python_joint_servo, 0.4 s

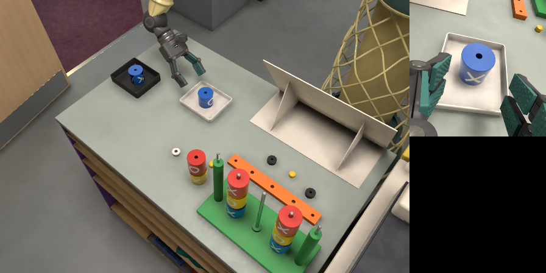R joints 115 55 -4 80 29 -59 -145, 647 -589 91, 22 75 -62, 96 -28 0, 72. Torso joints 819. Camera 1402 -37 1045, -48 -32 -82, -52 85 -3
arm.servo_j([2.011, 0.954, -0.062, 1.401, 0.514, -1.026, -2.533])
arm.gripper.move(0.072)
torso.move(0.819)

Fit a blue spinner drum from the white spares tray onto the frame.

arm.servo_j([2.003, 0.950, -0.054, 1.394, 0.503, -1.049, -2.539])
